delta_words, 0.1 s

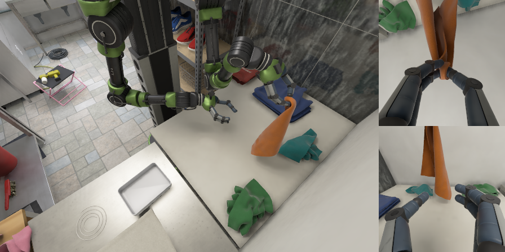R 174 650 512, 79 9 -61, -61 0 -79, 50, tips 0 -34 145, 12 33 146, -12 33 147. L 329 467 425, 47 61 -63, 87 -24 42, 0, tips 0 8 145, 12 -4 147, -12 -6 148. Base. Camera 1710, -2 82 57, 100 2 0

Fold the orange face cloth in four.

R right 0 open 1t500499500i500501500m500500500 L right 0t500474485i500521489m500522488 B500500500
